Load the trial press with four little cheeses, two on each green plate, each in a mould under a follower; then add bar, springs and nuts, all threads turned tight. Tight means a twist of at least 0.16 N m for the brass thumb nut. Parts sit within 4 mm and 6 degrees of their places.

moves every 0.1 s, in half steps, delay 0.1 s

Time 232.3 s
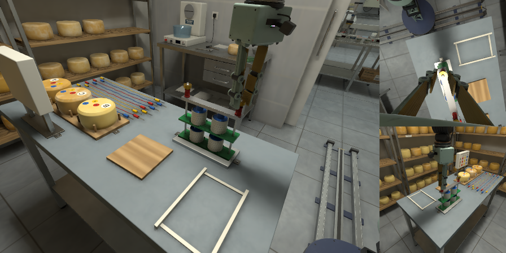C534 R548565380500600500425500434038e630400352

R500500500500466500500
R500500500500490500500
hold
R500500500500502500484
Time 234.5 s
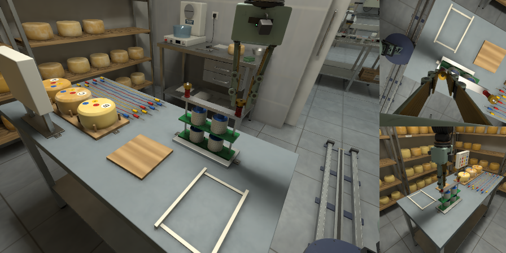C534 R548565380500600500406500534028e629400352

R502500501500582500500
R502500501500584500500
R502500501500584500500
R502500501500582500500
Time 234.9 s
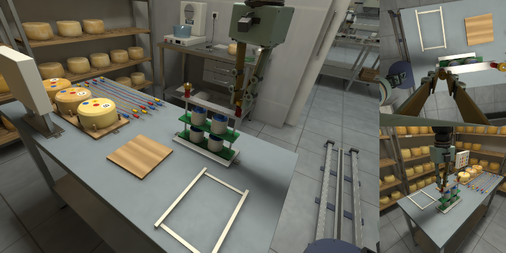C534 R547565380500600500443500582028e630400352

R502500499500582500500
R502500499500584500500
R502500499500584500500
R502500501500584500500
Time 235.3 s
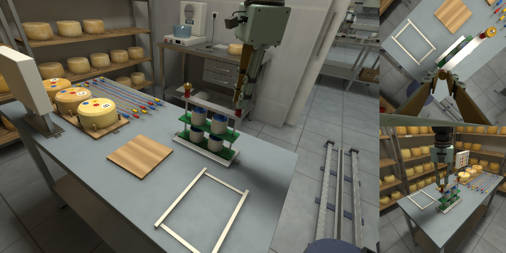C534 R547565380500600500500500600028e630400352

R502500499500582500500
R502500499500582500500
R502500499500582500500
R502500499500584500500
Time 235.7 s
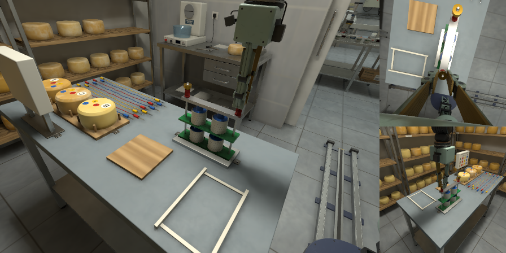C534 R547565380500600501563500578028e629400352

R502500499498584501500
R502500499498584501500
R502500499500582500500
R502500499500582500500
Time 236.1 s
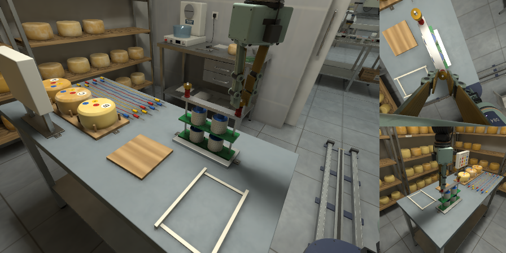C534 R548565380500600500594500535028e629400352

R502500499500584500500
R502500499498584501500
R500500500500582500500
R500500500500582500500
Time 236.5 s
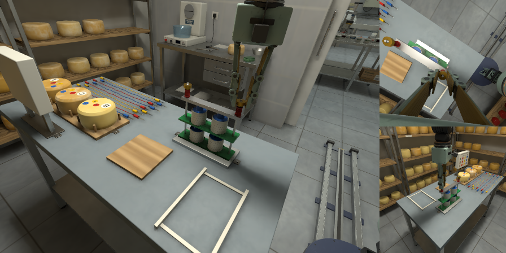C534 R548565380500600500595500468028e629400352

R499500498500584500500
R500500500501584502500
R500498500500584500500
R500498500500582500500
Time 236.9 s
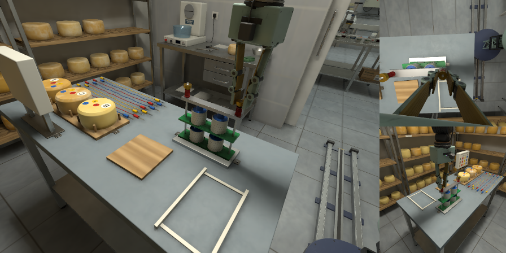C534 R548565380500600500565500424028e629400352

R500498500501582502500
R500498500501584502500
R500498500500574500510
R500498500500542500500
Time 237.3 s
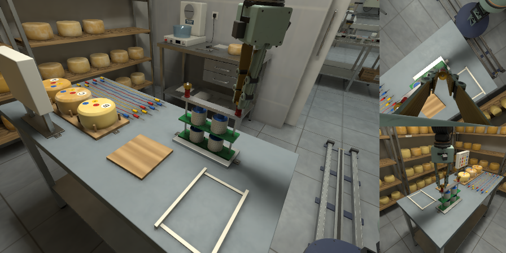C534 R548565380500600500510500400028e629400352

hold
hold
R500502500500490500500
R500500500500460500500
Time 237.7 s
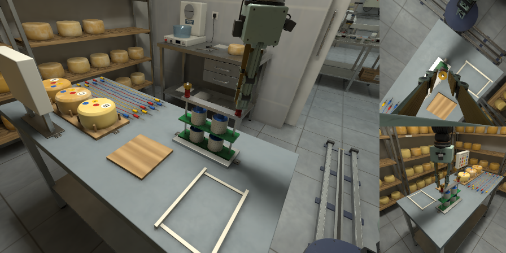C534 R548565380500600500491500400038e630400352

R500500500500430500500
R500500500500418500500
R500500500500418500500
R500500500500418500500
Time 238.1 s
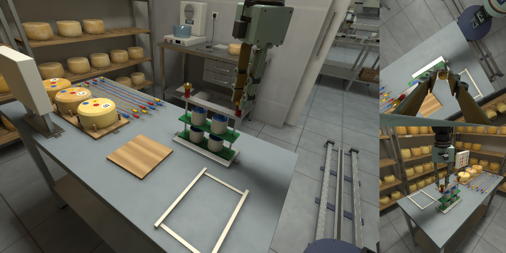C534 R548565380500600500539500408038e630400352

R500500500500416500500
R500500500500416500500
R500500500500416500500
R500500500500418500500
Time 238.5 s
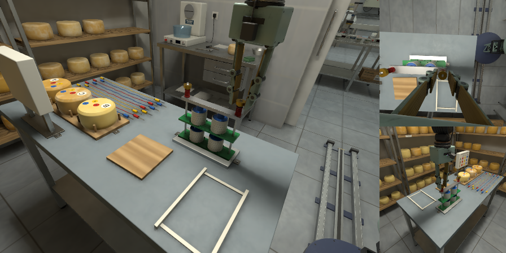C534 R548565380500600500585500448038e630399352

R500500500500418500500
R500500500500416500500
R500500500502416499500
R500500500502418499500
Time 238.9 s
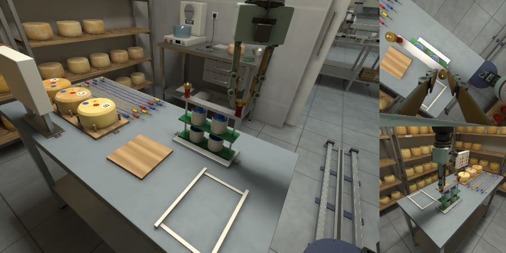C534 R548565380499600500600500498038e630400352

R500500500500418500500
R500500500500418500500
R500500500500416500500
R499500498500416500500
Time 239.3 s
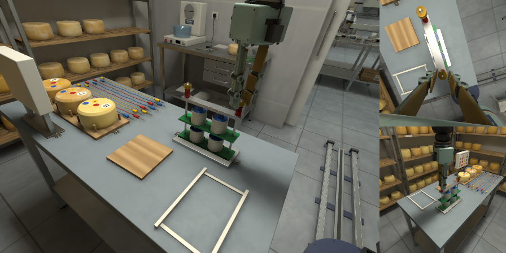C534 R548565380499600500583500555038e630400352

R500500500500418500500
R500500500500418500500
R500500500502418499500
R500500500502416499500
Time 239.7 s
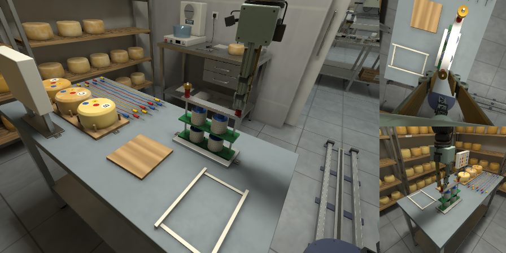C534 R548565380499600500536500593038e630400352

R500500500500418500500
R500500500500418500500
R500500500500416500500
R500500500500416500500
